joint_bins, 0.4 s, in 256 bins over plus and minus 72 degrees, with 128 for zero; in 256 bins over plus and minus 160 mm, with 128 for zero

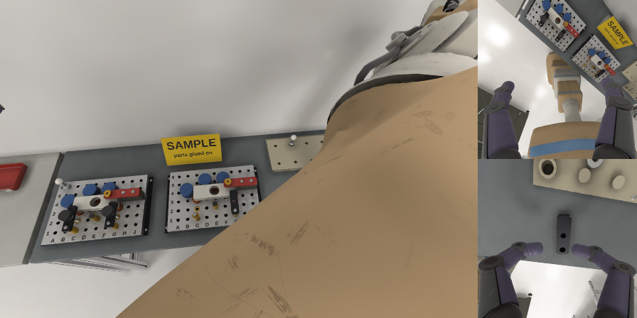R joints 22 79 -129 116 21 -35 -149, -26 -437 44, 0 0 -100, -59 -81 0, 38, tips 0 -27 130, 0 27 130. L joints 147 -9 -136 74 -50 68 -95, 402 77 527, 0 0 -100, 0 -100 0, 126, tips 0 75 146, 0 -74 147. Torso joints 670. Base. Head -49 60. Camera 57 -54 723, 33 -37 -87, -75 -66 0

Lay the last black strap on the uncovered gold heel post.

115 125 141 120 125 132 128 76 128 128 128 128 128 128 128 128 128 128 128 128 128 255 128 128 128 128 128 128 128 128 128 128 128 128
